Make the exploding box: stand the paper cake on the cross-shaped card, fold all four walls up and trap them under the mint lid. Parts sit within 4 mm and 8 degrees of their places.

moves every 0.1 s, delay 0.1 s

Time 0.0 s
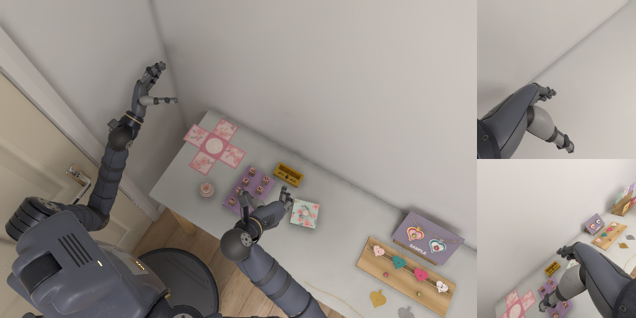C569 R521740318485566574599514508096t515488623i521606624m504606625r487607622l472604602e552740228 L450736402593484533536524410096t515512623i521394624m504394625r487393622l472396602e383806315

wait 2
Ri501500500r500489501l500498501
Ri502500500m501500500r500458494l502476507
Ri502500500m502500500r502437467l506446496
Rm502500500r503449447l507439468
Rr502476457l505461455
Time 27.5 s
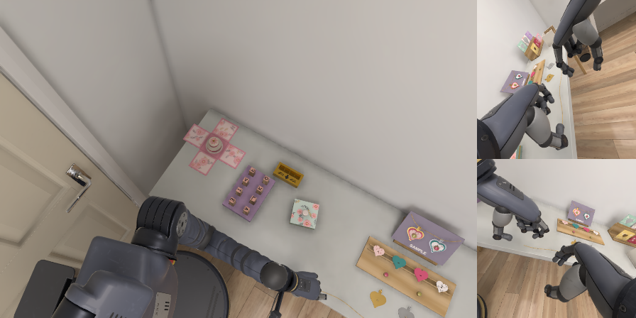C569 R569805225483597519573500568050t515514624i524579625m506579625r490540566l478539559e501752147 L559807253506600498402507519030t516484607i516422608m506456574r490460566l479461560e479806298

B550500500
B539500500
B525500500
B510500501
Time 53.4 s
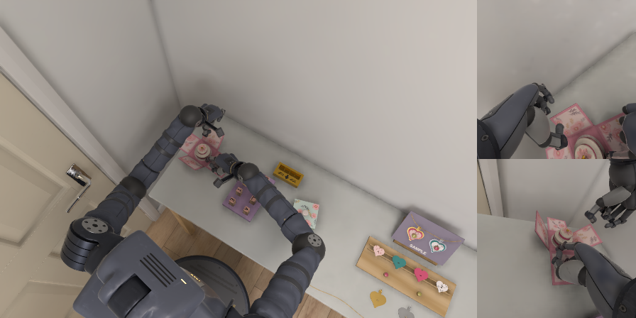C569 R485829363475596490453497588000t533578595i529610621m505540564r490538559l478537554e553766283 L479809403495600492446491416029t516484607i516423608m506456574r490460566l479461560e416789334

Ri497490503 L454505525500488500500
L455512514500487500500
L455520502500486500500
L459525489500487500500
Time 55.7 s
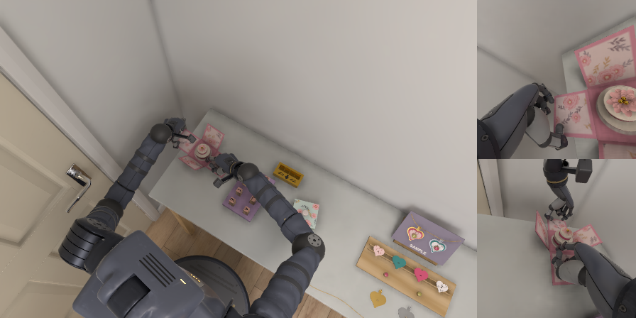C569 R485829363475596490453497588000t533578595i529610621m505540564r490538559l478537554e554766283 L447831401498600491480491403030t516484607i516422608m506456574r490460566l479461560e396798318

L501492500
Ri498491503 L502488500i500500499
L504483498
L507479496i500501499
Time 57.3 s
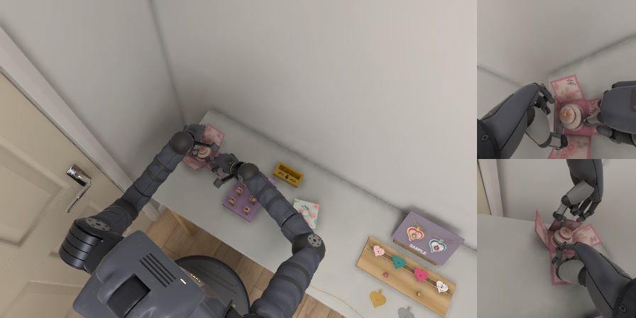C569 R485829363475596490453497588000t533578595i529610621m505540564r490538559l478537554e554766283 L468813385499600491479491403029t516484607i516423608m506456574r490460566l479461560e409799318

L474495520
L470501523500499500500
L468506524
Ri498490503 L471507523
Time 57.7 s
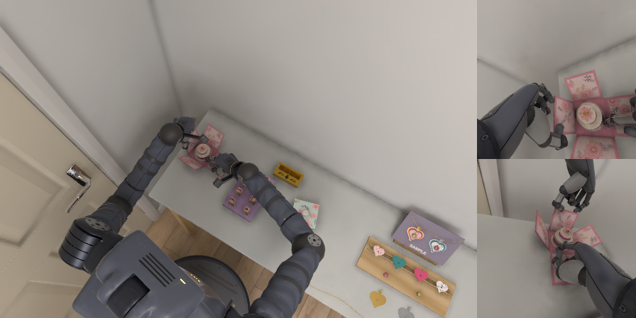C569 R485829363475596490453497588000t533578595i529610621m505540564r490538559l478537554e554766283 L457812393499600491480491402030t516484607i516422608m506456574r490460566l479461560e404798321

L479497517
L487486510
Ri497489504 L494487505
hold
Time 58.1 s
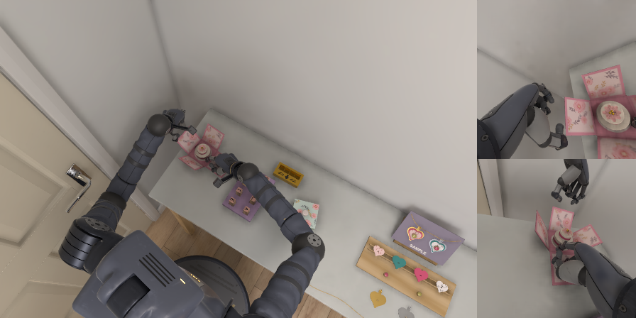C569 R485829363475596490453497588000t533578595i529610621m505540564r490538559l478537554e554766283 L449810399499600492480491402030t516484607i516422608m506456574r490460566l479461560e399795323

hold
Ri498490503
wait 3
R499502499497505498500
R498495500497509498500 L501500500500501500500
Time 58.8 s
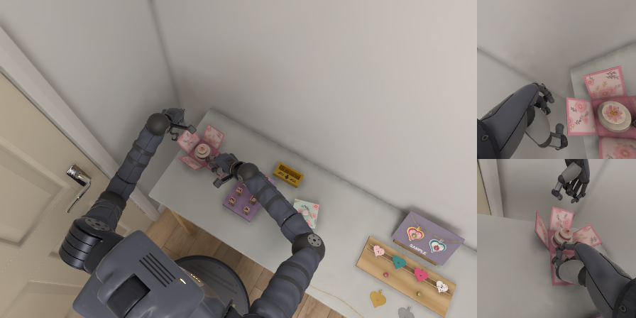C569 R485829363475596490453497588000t533578595i529609622m505540564r490538559l478537554e554766283 L449809399498600492480491402030t516484607i516422608m506456574r490460566l479461560e399795324

R500486500 L502497495500503498500
R504477498e509485503 L503495489500505497500
R510469493499501499500i501506498 L505492482499508495500
R517467488500501499500i502509497 L506490477499510493500
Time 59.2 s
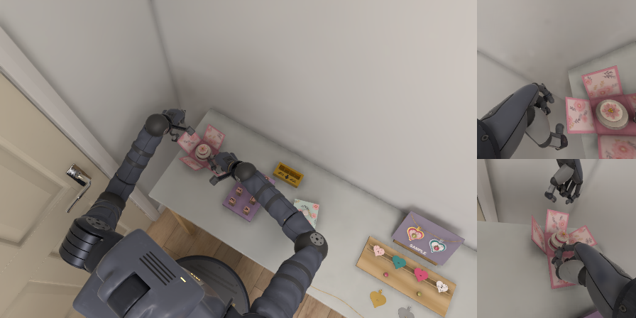C569 R485824362476597490460499592000t533578595i527600624m505540564r490538559l478537554e556763284 L450809397500600491476492403030t516484607i516422608m506456574r490460566l479461560e398795323

R520471493502504497500 L507489475499511492500
R519478501503507494500i501504499 L507489475499512492500
R513489511504509492500 L507490475499512492500
R507497518505511490500i500501500 L507492475499512492500
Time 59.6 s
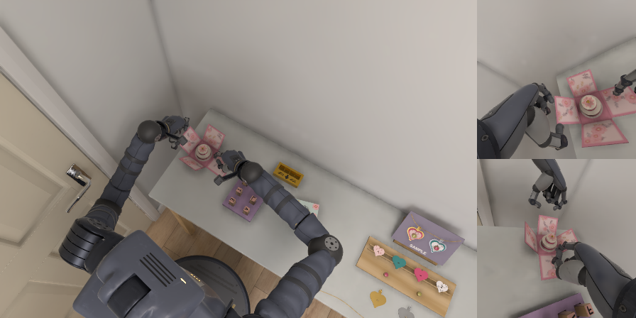C569 R493811360481598495467499594000t533578595i529609621m505540564r490538559l478537554e564756281 L453803385511599489458495409030t516484607i516422608m506456574r490460566l479461560e394798317

R503501520506511490500 L507495477499511493500
R504501519506510491500 L506497480499510493500
R504502514504508493500 L505498483499508494500
R502501510503506494500 L504499488499506496500
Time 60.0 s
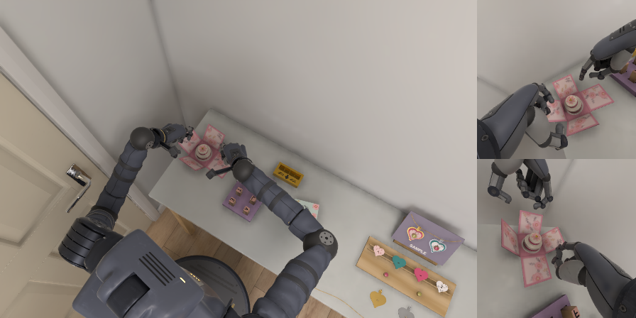C569 R496811368493600504480495598000t533578595i529610621m505540564r490538559l478537554e560757284 L456801377518597486445499416030t516484607i516422608m506456574r490460566l479461560e392799313

R501501506 L502500494
R500501502501501499500
L500500500500501500500
hold
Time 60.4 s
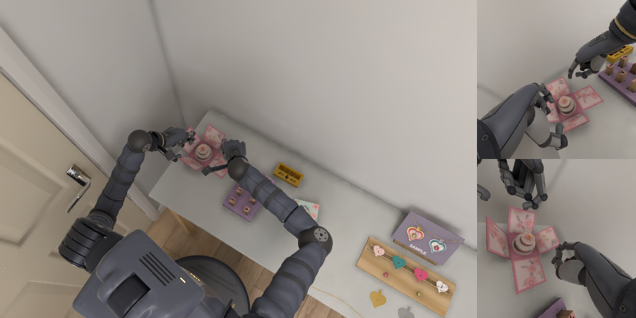C569 R496812371499600507485493599000t533578595i529610621m505540564r490538559l478537554e557757286 L457801373521597485441500419030t516484607i516422608m506456574r490460566l479461560e391800311

L500500500500500500500
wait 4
L500500499
hold
L500500499
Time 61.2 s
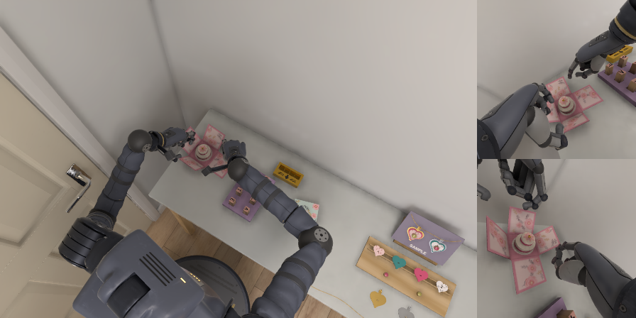C569 R496812371499600507485493599000t533578595i529610621m505540564r490538559l478537554e557757286 L457801373521597484440500420030t516484607i516422608m506456574r490460566l479461560e391800311

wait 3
Lt514493503i500494502m500500505r500500501
Lt538475502i501473508m498489532r499500517l500501504
Lt550454491i505450500m497446551r496473548l497492529
Lt539440475i506446487m498403529r493422546l487458544
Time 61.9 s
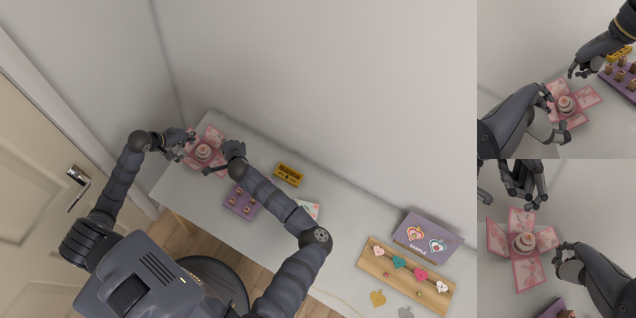C569 R496812371499600507485493599000t533578595i529610621m505540564r490538559l478537554e557757286 L457801373521597484440500420027t542471611i516404615m505453595r490461577l479462563e391800311

Lt509438466i508464483m500403494r493402515l478424524
Lt489454473i507487490r496423484l482430500
Lt490477484i505495495m501489492r500474487l492464489
Lt491494499i503502502m500509507r500496497l499490493
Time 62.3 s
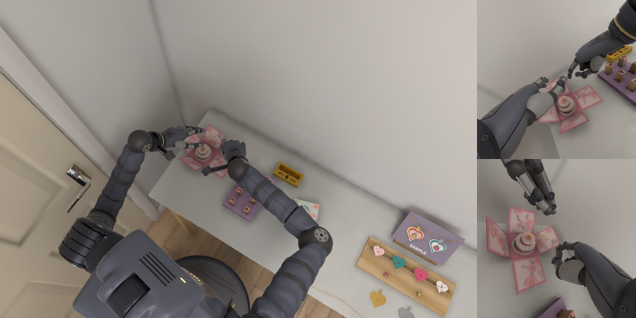C569 R496812371499600507485493599000t533578595i529610621m505540564r490538559l478537554e557757286 L457801373521597484440500420035t567405578i524359600m504352607r483366608l459394598e391800311

Lt493507511i502508508m500555521r501523514l500505503
Lt487514517i502522518m501596494r504575509l508541512
Lt479519516i502527519m501593454r507597470l518574489
Lt479515509m500552439r506571444l518567459
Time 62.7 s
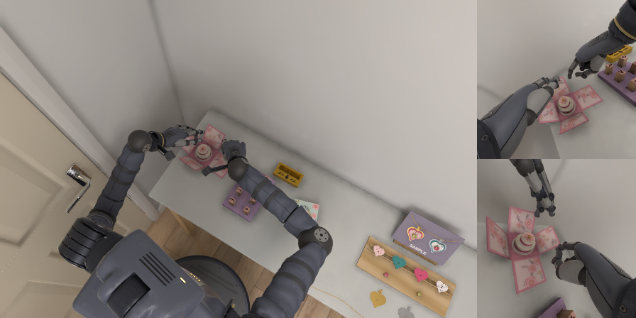C569 R496812371499600507485493599000t533578595i529610621m505540564r490538559l478537554e557757286 L457801373521597484440500420002t554405585i528368608m505408626r484392619l460397599e391800311

Lt485509504r503526449l515532454
Lt494503499i500505502l505504472
Lt499503501m500499496r500500494l501500494
Lr500499496l500500496
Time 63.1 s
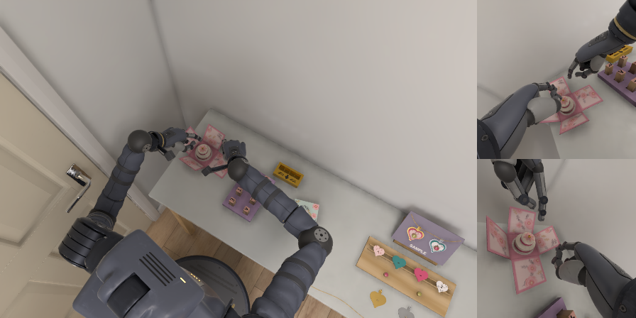C569 R496812371499600507485493599000t533578595i529610621m505540564r490538559l478537554e557757286 L457801373521597484440500420000t533420594i529389621m505460566r490463563l478463558e391800311

Rt500493508i498500501 Lt500502501
Rt497473523i494498501m501501503r500500501 Ll500500498
Rt490439531i490496502m501501505r500500502l501500501 Lr500500499
Rt487424522i491496502m501503508r500501505l501500502
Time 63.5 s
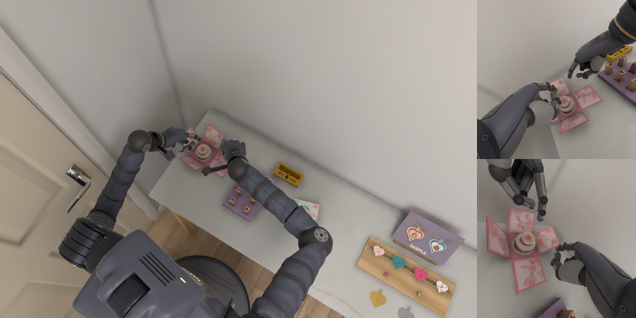C569 R496812371499600507485493599000t533570604i526610622m505540565r490537559l478537554e557757286 L457801373521597484440500420000t533422594i529390621m505459564r490462559l478463555e391800311

Rt486439507i493497501m501502506r500501504l501501504
Rt490463496m500502505
Rr500501501
Rr500501501
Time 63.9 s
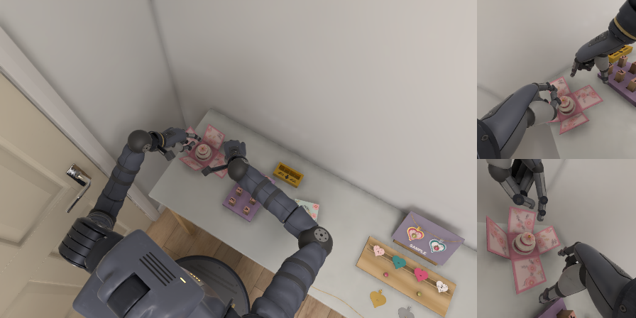C569 R496812371499600507485493599064t517494625i516603625m506542573r490538564l479538558e557757286 L457801373521597484440500420000t533422594i529390621m505459564r490462559l478463555e391800311

Rr500501501l500501501
Rr500501501
Rr500501501
Rr500501501
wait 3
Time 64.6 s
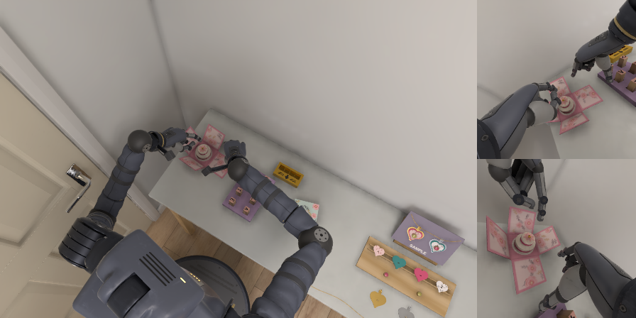C569 R496812371499600507485493599070t515488623i516602625m506543574r490540566l479539559e557757286 L457801373521597484440500420000t533422594i529390621m505459564r490462559l478463555e391800311

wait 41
R500502500t500513501i499493500e501497501 L501510499
R500505500t500517500i499488500 L501521499
R501508500t500515497 L501527498
R501509499t500511492i500489490 L501526499
R501511499t500512484i501487482 L501521499
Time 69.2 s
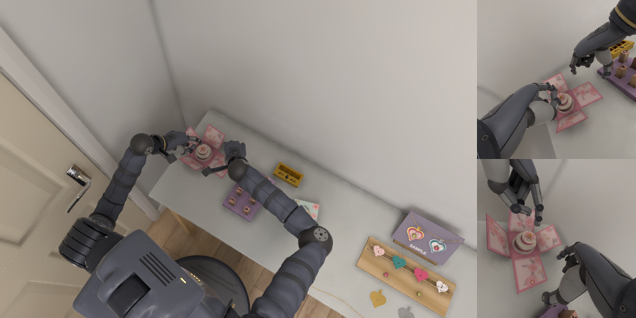C569 R497814371499600507485493599047t516505622i515590625m506543574r490540566l479539559e557758286 L458810373521597484440500420000t533422594i529390621m505459564r490462559l478463555e390801305

R501513499t501510489i501491489 L500516499
R500514500t500509498i501493498m500501499r500500499l500500499 L500512499
R500514500t500502497i500499497m500501500r500500501l501500500 L499509499
R500515499t499505498i500494497m500500499r500500499l500500499 L499505499
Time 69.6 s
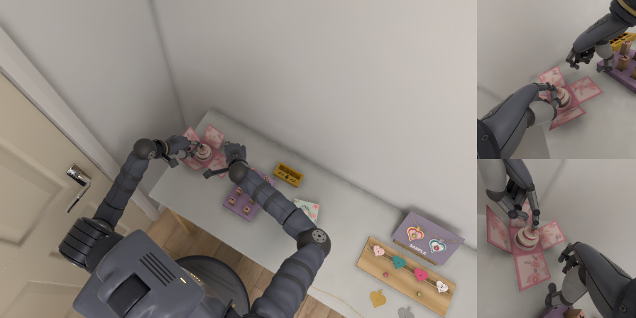C569 R497819371499600507485493599029t516516611i516578612m506543574r490540566l479539559e556760285 L458816373521597484440500420000t533422594i529390621m505459564r490462559l478463555e389802303

R500514499t500513495i501487494m500500497r500500497l500500498 Li499501501
R500512500t501518495i503483494l501500497
R500511501t500494499i499506499m500500502r500500502l500500501 Li498503501
R499510501i498513501m500500502r500500502
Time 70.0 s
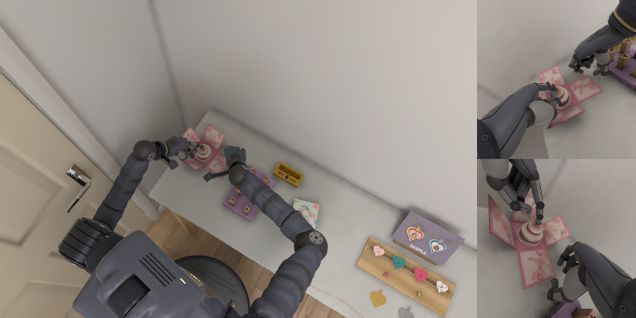C569 R497825371499600507485493599011t516529607i518565607m506544571r490540563l479539557e555763284 L458816372522597485440501420000t533422594i530388621m505459564r490462559l478463555e389802302

R499508501t500486501m500500502l500500502 Li498503501
R500508501m500500501r500500501l500500501 Li498504502
R500508501
R500507501
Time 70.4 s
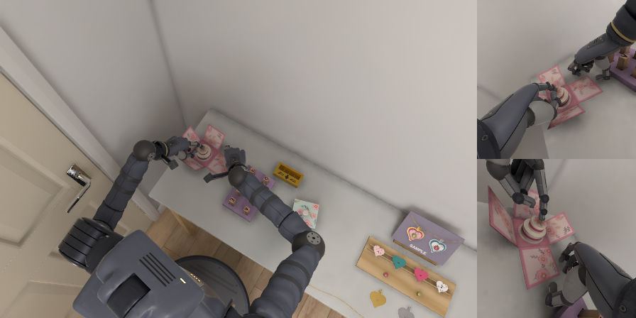C569 R497829371499600507485493599029t516516607i516577608m506543574r490540565l479539559e553765284 L458816372522596485440501420000t533422594i530388621m505459564r490462559l478463555e389802302

R500505501
hold
Li498504501
hold
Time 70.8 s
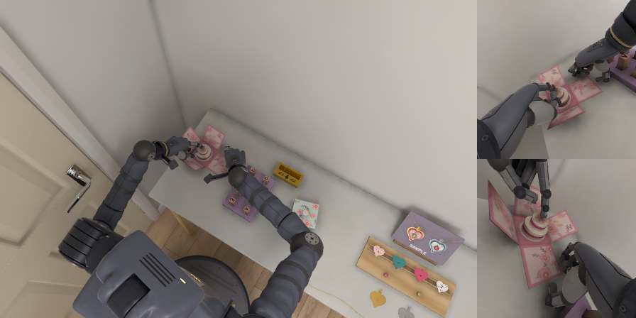C569 R497831371499600507485493599029t516516607i516578608m506543574r490540566l478539559e552766284 L458816372522596485440501420000t533422594i529389621m505459564r490462559l478463555e389802302

Li498505502
hold
Li497506502
hold
hold
Rt499500500 Li498506502
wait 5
Li499505502
Rt500499499
hold
hold
hold
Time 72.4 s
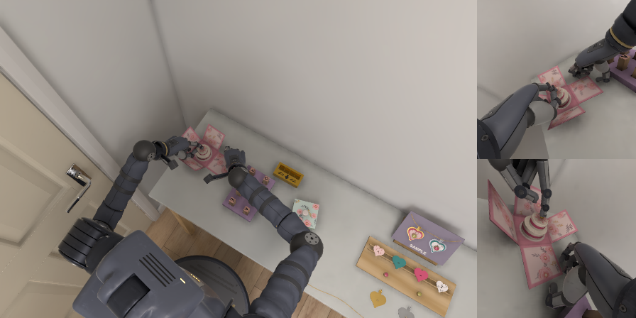C569 R496831371499600507485493599029t516516607i516578608m506543574r490540566l478539559e552766284 L458816372522596486440502420000t533422594i529391622m505459564r490462559l478463555e389802302

Rt500499500
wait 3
Li499504501
hold
Rt501499500
hold
hold
R498501502 Li499503502
R496502503
R495502504
R496501503 Li499502501
